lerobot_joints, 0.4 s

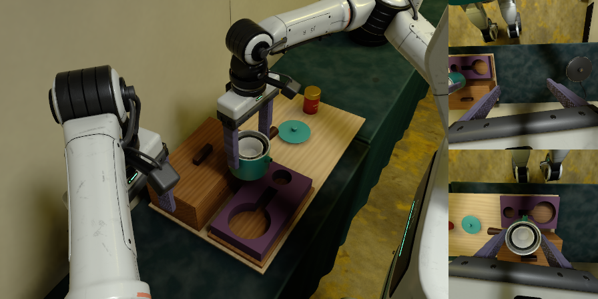R joints 110 35 -96 95 -74 94 -105, 467 -152 176, 0 -1 -100, 25 97 -1, 89. L joints 123 32 -97 80 -64 105 -130, 481 179 297, 0 0 -100, 0 100 0, 128. Torso joints 249. Base. Camera 208 391 814, 35 -59 -73, -88 -47 -4
{"right_j1.pos": 109.5, "right_j2.pos": 34.6, "right_j3.pos": -96.1, "right_j4.pos": 95.4, "right_j5.pos": -73.9, "right_j6.pos": 93.9, "right_j7.pos": -105.3, "right_grip.pos": 70, "left_j1.pos": 123.1, "left_j2.pos": 31.8, "left_j3.pos": -97.4, "left_j4.pos": 80.0, "left_j5.pos": -63.8, "left_j6.pos": 104.8, "left_j7.pos": -130.2, "left_grip.pos": 100, "t1.pos": 249.0, "forward.pos": 0.0, "left.pos": 0.0, "turn_left.pos": 0.0}

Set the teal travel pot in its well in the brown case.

{"right_j1.pos": 107.8, "right_j2.pos": 25.8, "right_j3.pos": -96.3, "right_j4.pos": 100.4, "right_j5.pos": -74.3, "right_j6.pos": 88.8, "right_j7.pos": -96.2, "right_grip.pos": 62, "left_j1.pos": 123.1, "left_j2.pos": 31.8, "left_j3.pos": -97.4, "left_j4.pos": 80.1, "left_j5.pos": -63.8, "left_j6.pos": 104.8, "left_j7.pos": -130.1, "left_grip.pos": 100, "t1.pos": 249.0, "forward.pos": -0.1, "left.pos": 0.0, "turn_left.pos": 0.0}
